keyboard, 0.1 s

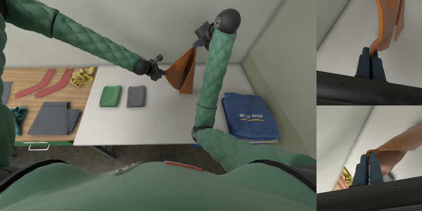R 199 403 621, -25 78 58, 66 57 -48, 4. L 29 578 594, 57 68 47, 31 35 -88, 3. Base. Head 0 58. Camera 1674, 0 85 52, 100 0 0

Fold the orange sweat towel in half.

R> d5 r2 w6 k1 e1 j3 z2 L> a6 r13 w7 i1 q1 j3
